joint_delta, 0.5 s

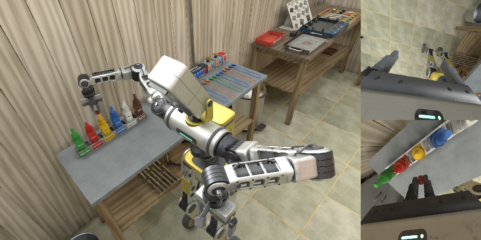R joints 55 113 -54 87 103 -94 90, 235 -624 258, -1 0 -100, -93 36 1, 14. L joints 3 122 22 119 130 -93 35, 306 317 359, 0 0 -100, 0 -100 0, 110. Torso joints 480. Base. Camera 591 551 1095, -48 -58 -65, -72 69 -9

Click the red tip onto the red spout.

R497494505497497497503486 L499500500499499500499500 B517500483
